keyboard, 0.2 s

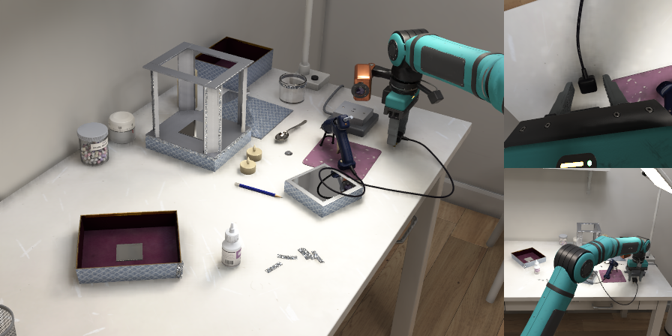R 381 922 1589, 0 100 0, -49 -1 -87, 54. Camera 1714, 2 54 84, 100 -4 0

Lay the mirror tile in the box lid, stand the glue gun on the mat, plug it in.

> x39
